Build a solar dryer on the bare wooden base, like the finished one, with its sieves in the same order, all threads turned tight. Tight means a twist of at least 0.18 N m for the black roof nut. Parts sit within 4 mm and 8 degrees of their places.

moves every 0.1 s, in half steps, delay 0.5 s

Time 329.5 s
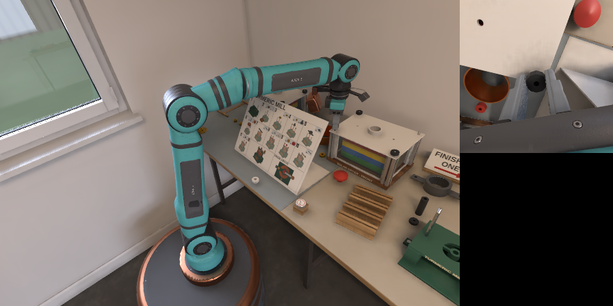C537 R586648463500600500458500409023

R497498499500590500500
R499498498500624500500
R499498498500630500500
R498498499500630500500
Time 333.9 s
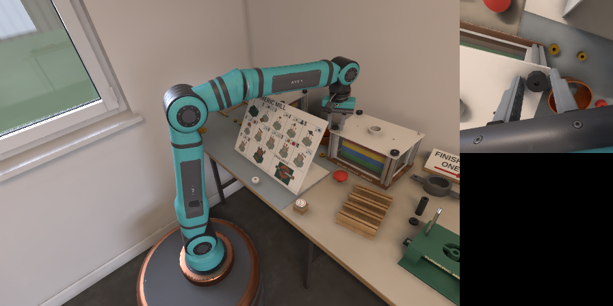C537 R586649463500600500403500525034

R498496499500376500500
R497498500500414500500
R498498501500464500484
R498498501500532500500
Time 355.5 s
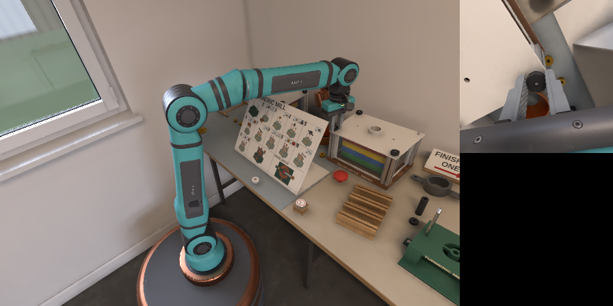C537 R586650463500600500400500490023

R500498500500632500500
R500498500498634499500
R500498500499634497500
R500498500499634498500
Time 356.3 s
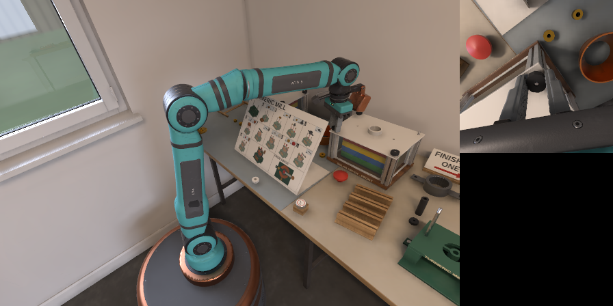C537 R586650463499600500496500600023

R501496499499544499500
hold
hold
hold
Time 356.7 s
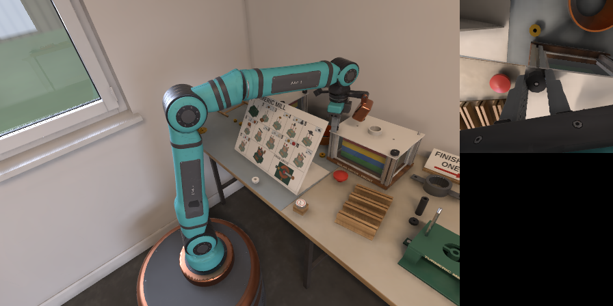C537 R586650463500600501569500572023

R501496498500522500490
R501496498500546500500
R501496498500564500500
R501496498500564500500
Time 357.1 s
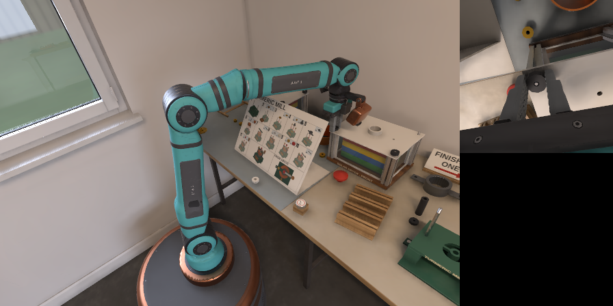C537 R586650463500600500582500557023

R501496498500544500500
hold
R500496498500506500500
hold
hold
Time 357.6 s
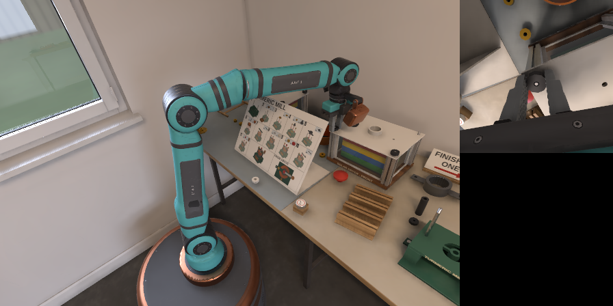C537 R586650463500600500594500533023

R500496498500456500511
R500496498500410500500
R499496498500374500500
R497498501500368500500
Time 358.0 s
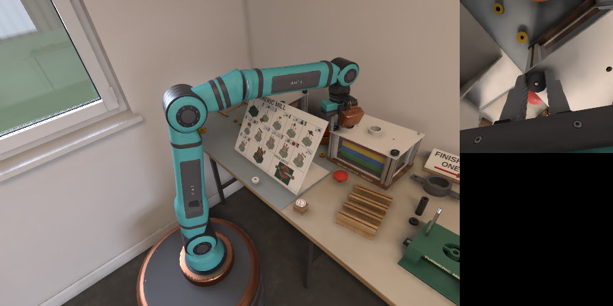C537 R586650463500600500598500519023

R497498500501370498500
R497498500501370499500
R497498499501370497500
R497496499499368498500
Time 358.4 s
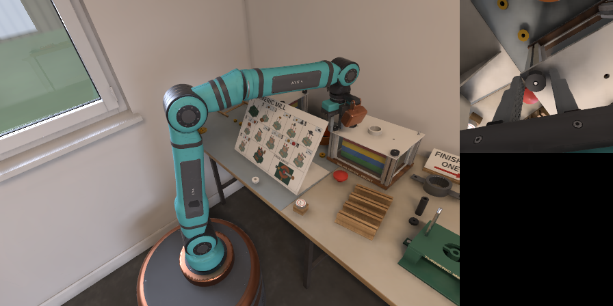C537 R586650463499600500587500549034

R498498500500368500500
R498498500500376500500
R498498500500414500500
hold
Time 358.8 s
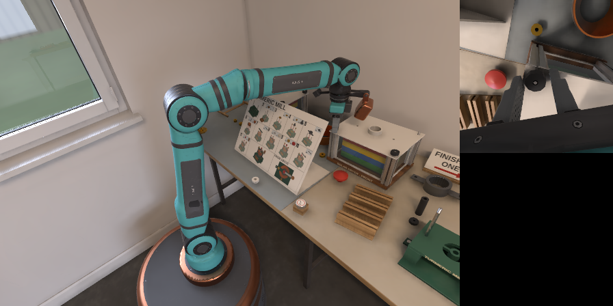C537 R586650463500600500526500597034

R497496501500490500500
hold
R497498500500500500480
R498498499
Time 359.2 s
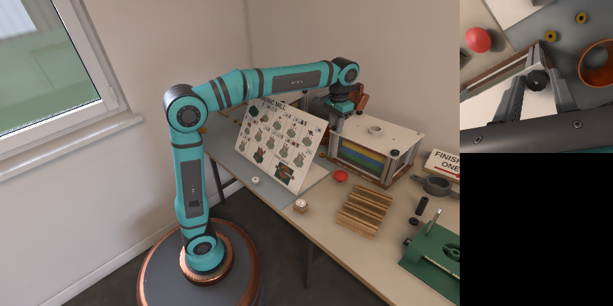C537 R586650463500600500450500587034

hold
hold
hold
hold
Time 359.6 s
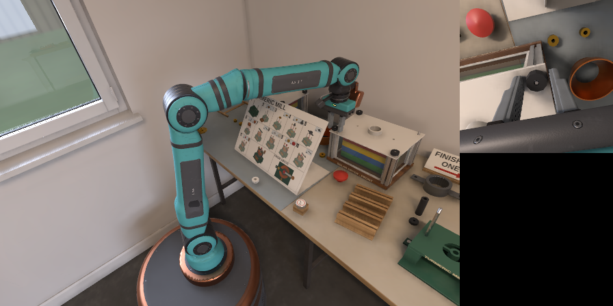C537 R586650463500600500441500581031

R498498499500524500500
R498498499500546500500
R498498499500564500500
R498498499500564500500
R498498499500548500500
hold
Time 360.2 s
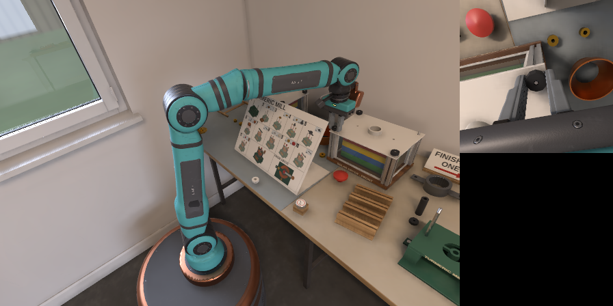C537 R586650463500600500443500582025

hold
hold
R498498500500524498500
R498498500500546500500
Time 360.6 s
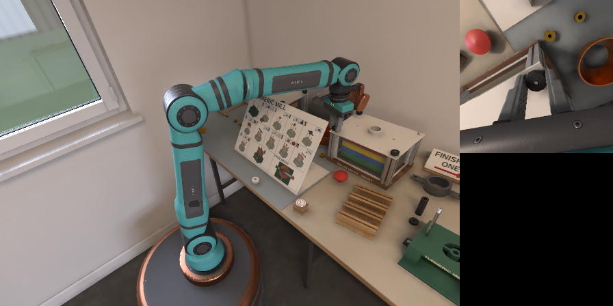C537 R586650463500600500476500597024

R498498500500564500500
R498498500500562500500
R498498500500546500500
hold
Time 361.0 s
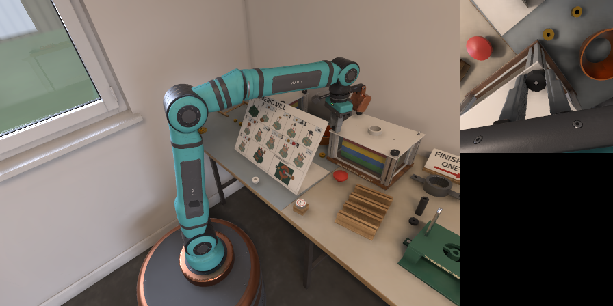C537 R586650463500600500482500598024

hold
hold
R498498500500526500500
R498498500500550500500
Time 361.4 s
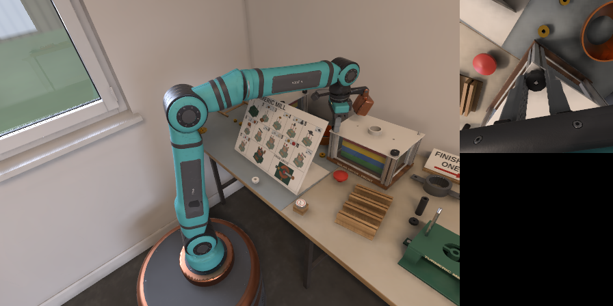C537 R586650463500600500516500599023

R498498500500568500500
R498498501500568500500
R498498501500548500500
hold
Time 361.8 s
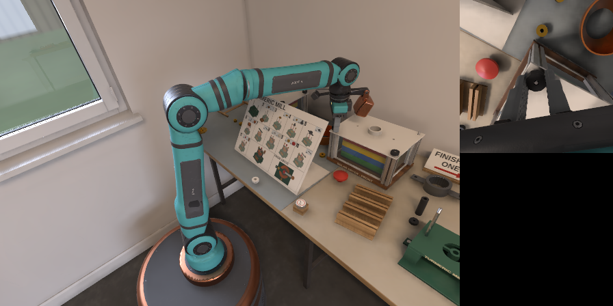C537 R586650463500600500521500598023

hold
R498498501499504498500
hold
hold
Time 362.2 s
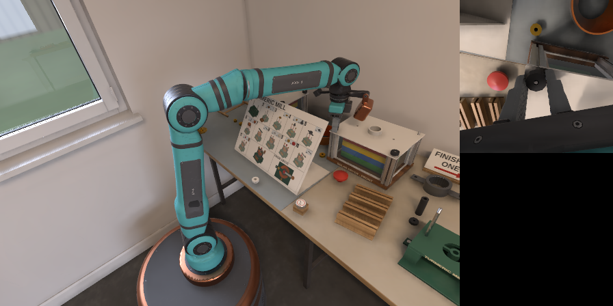C537 R586650463500600500555500583025

R498498501500502500512
hold
hold
hold
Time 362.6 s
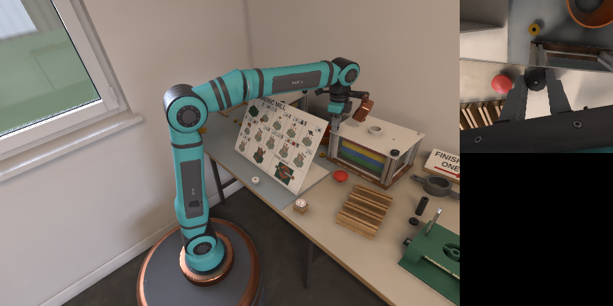C537 R586650463500600500558500582024

hold
hold
R497484500
R497472500
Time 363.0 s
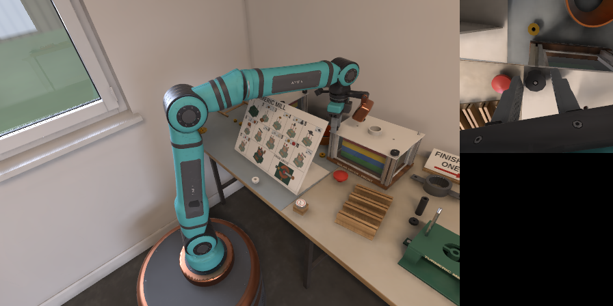C537 R586650463500600500559500581036

R500458493
R503456483500498500500
R511464465500490500500
R520474446500478500500
R530488425500460500500
R537498407500442500500
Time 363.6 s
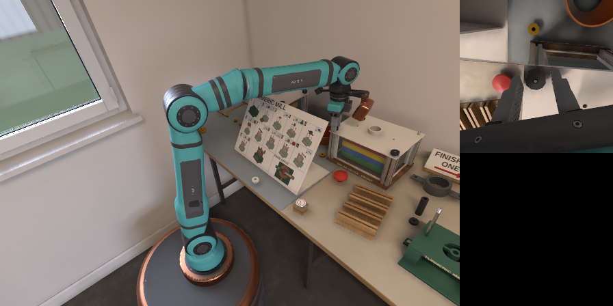C537 R586647463500600500559500581036

R542506396500426500500
R542512392500414500500
R542514393499408498500
R541514396500404498500
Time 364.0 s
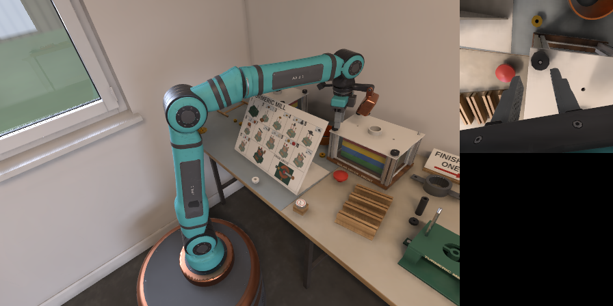C537 R589642456500600500552500585036

R540514399498402498500
R539514402498402500500
R538514403498400499500
R539512401500400500500
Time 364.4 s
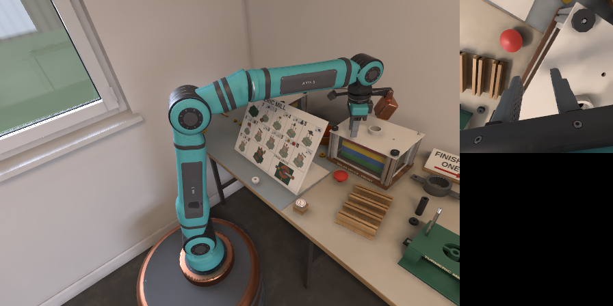C537 R596643438500600500509500600036

R538514401500400500500
R539514400500402500500
R541516399499404498500
R541516397499406498500
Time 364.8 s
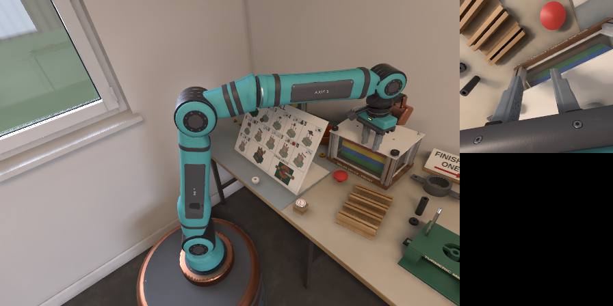C537 R604646420500600500452500588036

R540528397499410498500
R537538402498416500500
R532550420498432500500
R523556439498448500500
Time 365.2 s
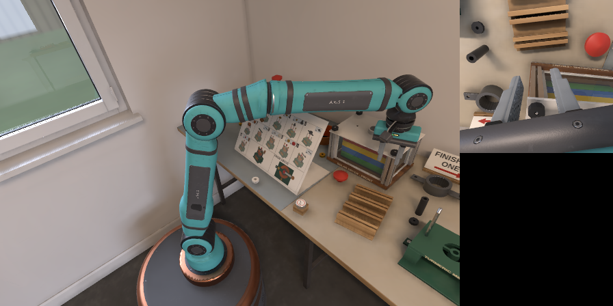C537 R611649403500600501410500544036

R516564456500470500500
R511576466500484500500
R508588477
R504590486
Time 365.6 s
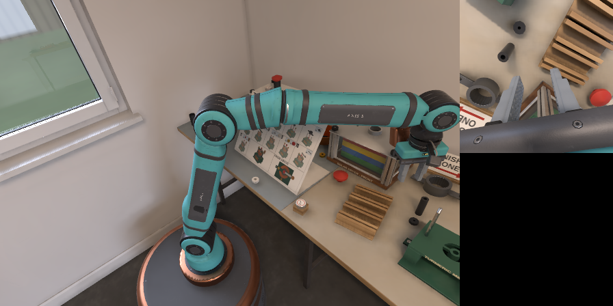C537 R619655385500600500400500492036

R499574496
R499550498
R498524499
hold
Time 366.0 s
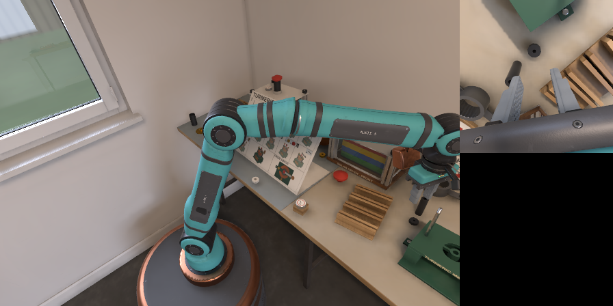C537 R622667376500600501404500473036

R498500501
hold
hold
hold
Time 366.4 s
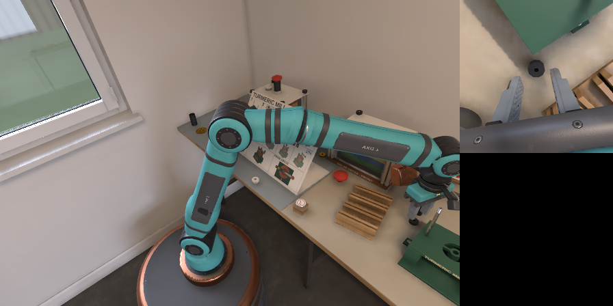C537 R623680375500600500404500473036

hold
R498496501
R497494503
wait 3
R498506499
R498514499500502500500
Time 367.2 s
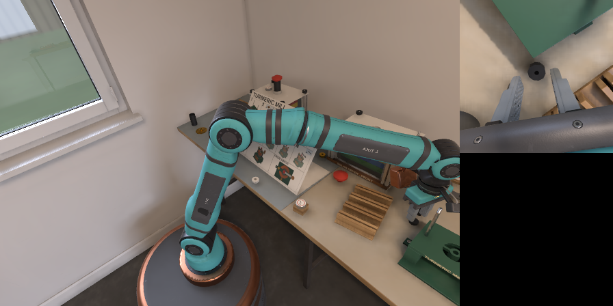C537 R623681375500600500404500473036

R496528501
R498534501
R498532501
R498524499
R498512499
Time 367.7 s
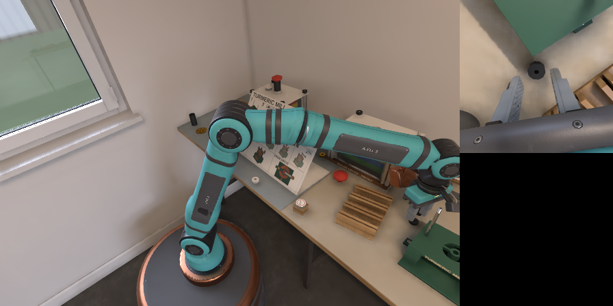C537 R623682375500600500404500473036

hold
R498498501
R498496501500500500494
hold
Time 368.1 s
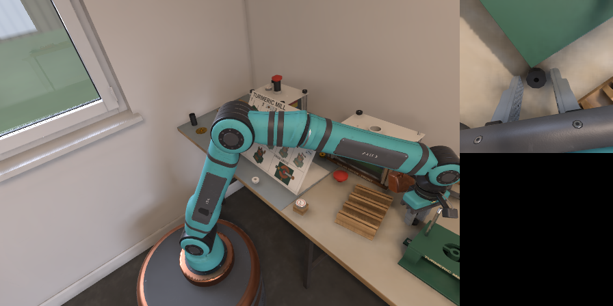C537 R623688376500600500403500474036

hold
R498498501498500499494
hold
R498498501500500500494
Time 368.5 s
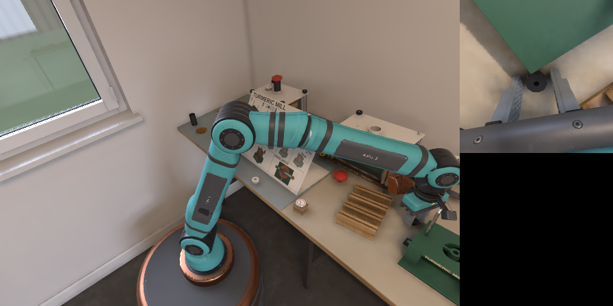C537 R622689376500600500403500474035

R498496499
hold
hold
R498496501501500498494
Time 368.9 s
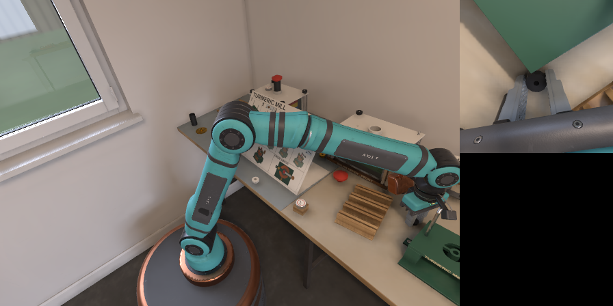C537 R622689376500600500403500474024

hold
hold
hold
R498484499
R498468499
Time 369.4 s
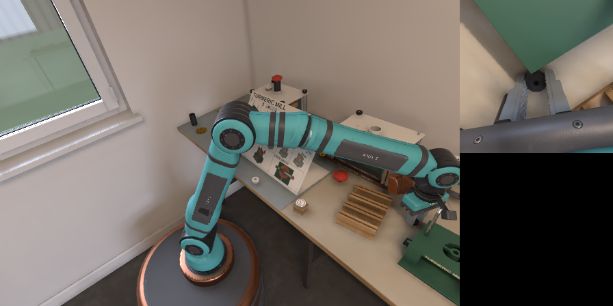C537 R623689376499600500403500474023

R498438501
R499414504
R503390513498496499500
R508380525498490499500
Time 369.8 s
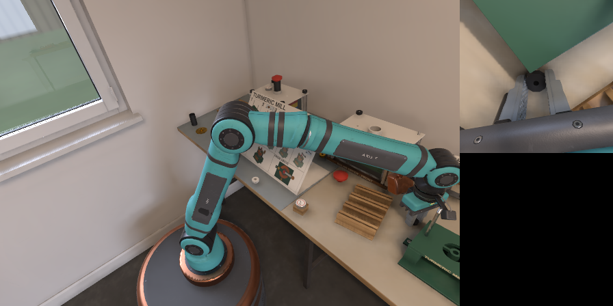C537 R623689376500600500403500474023

R518382548500480500500
R528392569500470500500
R541408593500458500500
R548424610500452500500
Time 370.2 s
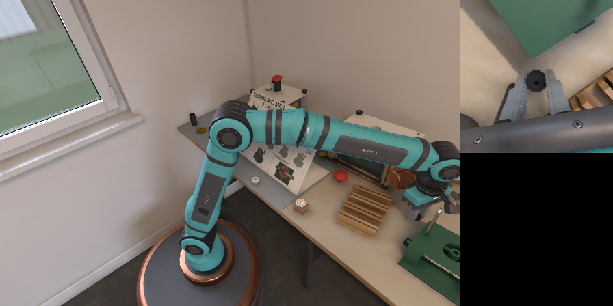C537 R623678376500600500404500474023

R553440624502446501500
R556450630502444501500
R558454633500442500500
R558454635500444500500
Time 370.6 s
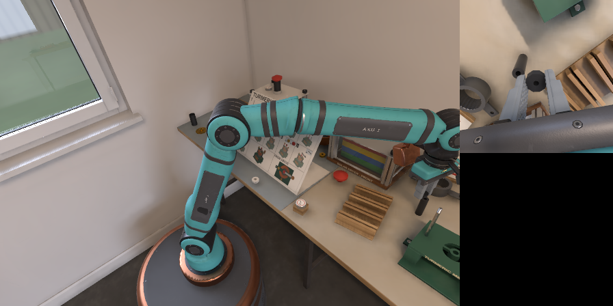C537 R626658384500600500408500461023

R557456631501450499500
R555462627503456500500
R548472612502468499500
R539484594500478500500
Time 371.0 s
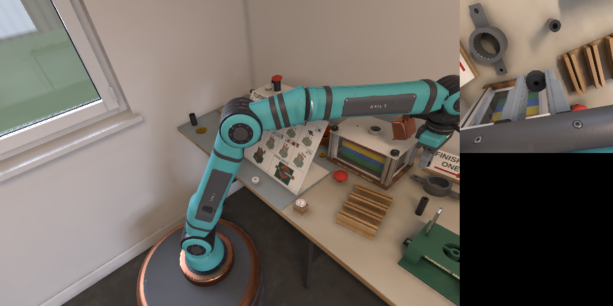C537 R636648406500600500425500434023

R527500563
R515510537
R506510515
hold
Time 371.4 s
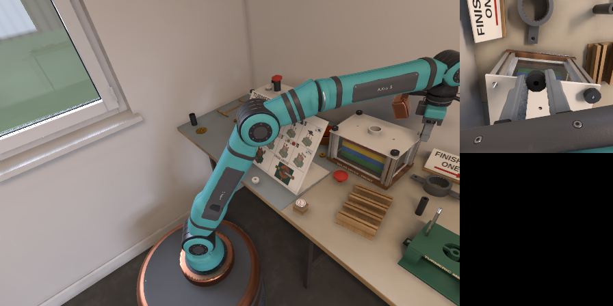C537 R647640429499600500448500414023

hold
hold
R496502502502500499500
R496508502504500498500
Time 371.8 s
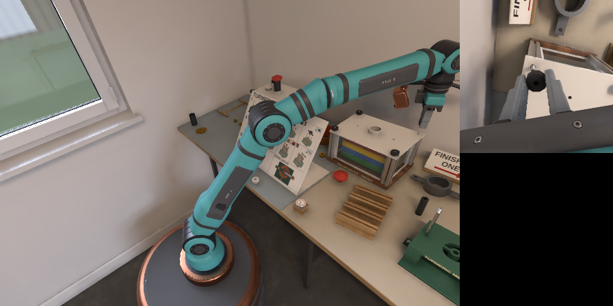C537 R652641439499600500454500411023

R496516502
R496520500
R496524500
R496524500
R498520501
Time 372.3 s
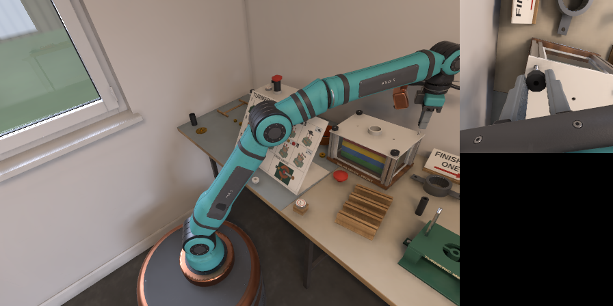C537 R652642440500600501454500411023

R498516501
hold
hold
hold
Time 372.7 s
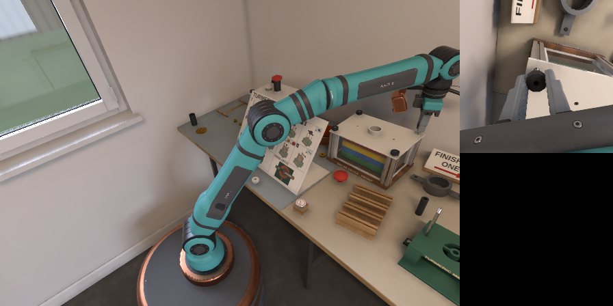C537 R652646440500600502454502411023

R496498502500534500500
R496498502500570500500
R496498500501596502500
R497498500501602502500
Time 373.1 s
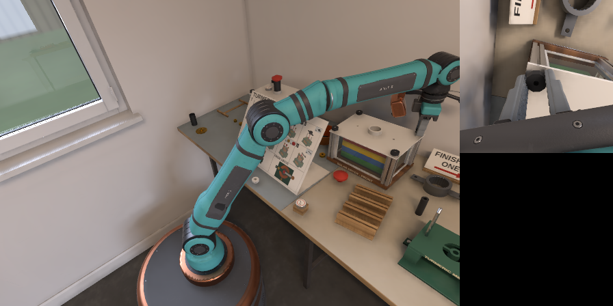C537 R652649440500600502454502411023

R497498500501602501500
R497498500500596503500
R496498500501566503500
R496498501499526502511
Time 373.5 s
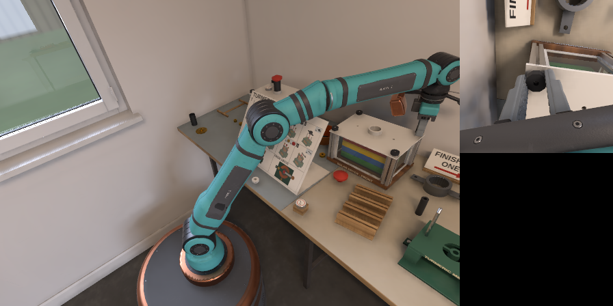C537 R652649440500600501434501425023

R496498501500464500500
R496496501500410498500
R498496501500374498500
R498496499499364497500
